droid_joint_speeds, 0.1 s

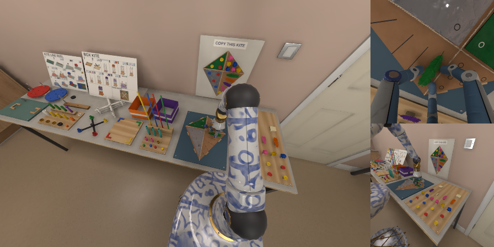R joints -19 46 -12 101 16 34 -4, 530 83 773, 0 0 -100, 100 3 0, 39, tips 0 -28 146, 24 14 146, -23 14 146. Torso joints 504. Base. Camera 12 170 1520, 58 15 -80, 25 -97 0

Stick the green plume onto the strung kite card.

[-0.07, -0.12, 0.01, 0.24, 0.01, -0.13, 0.03, 0.72, 0.000, 0.000, 0.000, 0.000, 0.000, 0.000, -0.009, -0.002, 0.001, 0.000, 0.000, 0.000, 0.00]
